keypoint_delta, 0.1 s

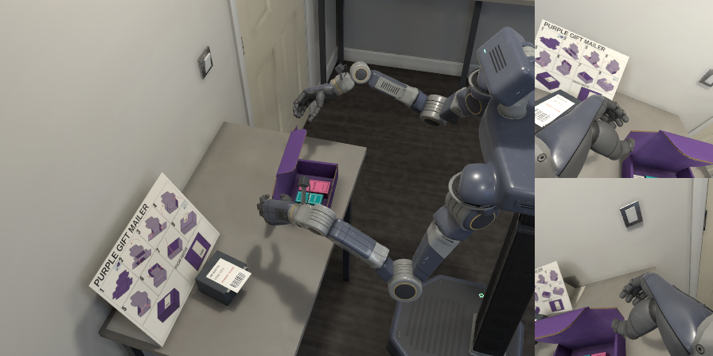R 1 1295 1459, -48 53 -69, -82 1 58, 41, tips 15 19 125, 21 75 126, 4 74 125, -13 75 122, -27 76 109. L -100 1295 1100, -6 54 84, 100 -2 9, 30, tips 15 -24 124, 21 -70 126, 4 -69 126, -12 -70 122, -28 -72 109. Base. Camera 2377, -7 74 67, 100 9 0

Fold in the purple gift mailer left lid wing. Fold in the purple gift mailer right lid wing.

R491509489494500503505500495t501505499i500497500m500499500r501496500l500496500 L500510514505499500496499499t500500500i500500500m500501500r500500500l500500500 B500500500
